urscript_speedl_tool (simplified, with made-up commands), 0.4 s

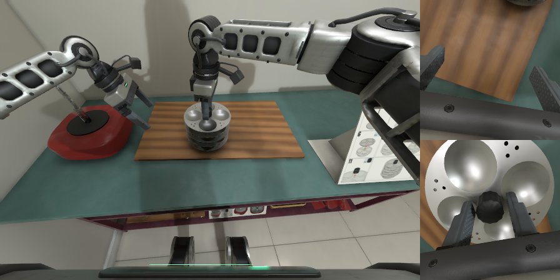R -9 296 373, 0 100 0, -19 0 -98, 42. L -213 307 375, 41 91 8, 18 0 -98, 110. Base. Head 0 50. Camera 452, 0 77 64, 100 0 0

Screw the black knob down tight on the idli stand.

right: speedl(in_tool([0.000, 0.001, 0.000, 0.00, 0.00, -1.22]), a=5)
right: rq_move(159)
left: speedl(in_tool([0.000, 0.000, 0.000, 0.00, 0.00, 0.00]), a=5)
left: rq_move(0)
set_base([0.000, 0.000, 0.000])
set_head([0.00, 0.00])
